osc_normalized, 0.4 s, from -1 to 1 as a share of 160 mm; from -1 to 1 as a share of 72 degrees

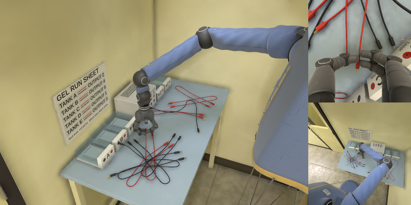R 776 -107 38, 0 0 -100, 81 59 0, 0, tips 0 -13 159, 15 8 159, -15 11 160. Base. Camera 136 843 1016, 43 -71 -55, -86 -51 -2

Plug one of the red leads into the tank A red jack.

[0.001, 0.000, 0.012, 0.001, -0.002, -0.007, 1.00, 0.000, 0.000, 0.000, 0.000, 0.000, 0.000, 0.000, 0.003, 0.006, 0.000, 0.000, 0.000]
